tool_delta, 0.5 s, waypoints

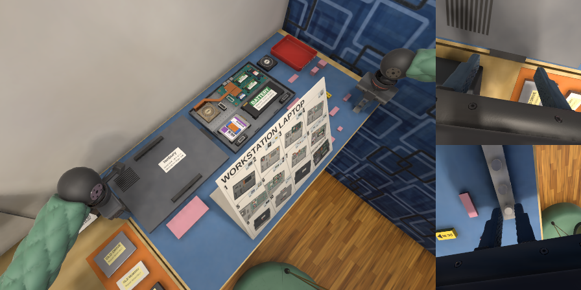R 517 762 518, 0 100 0, 71 0 -71, 19. L -319 726 145, 0 100 0, 71 0 -70, 80. Base. Camera 793, -2 90 43, 100 2 0

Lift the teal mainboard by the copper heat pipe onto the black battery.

R487473455500500500503 L500501499 B500500500
